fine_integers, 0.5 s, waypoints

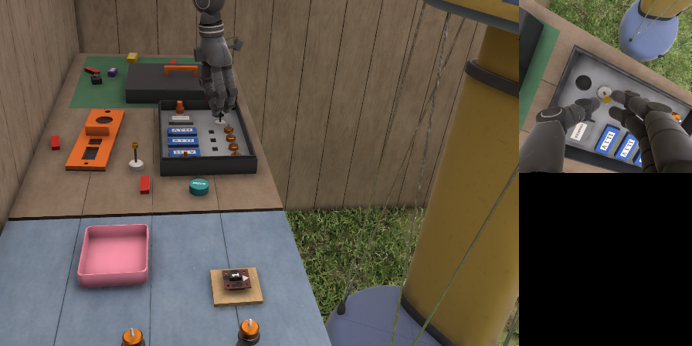R 466 -457 873, -7 10 -99, -3 99 10, 15, tips 0 -20 176, 15 19 178, -15 17 177. Base. Camera 1038 614 1412, -48 -71 -52, -85 52 7
46622,-45728,87259,462,-30713,-1501,1510,0,-1983,17618,1517,1890,17843,-1517,1664,17735,0,0,0

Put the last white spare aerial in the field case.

49249,-44671,89661,446,-30744,-1492,1656,0,-1952,17630,1517,1945,17897,-1517,1805,17781,6,29,1
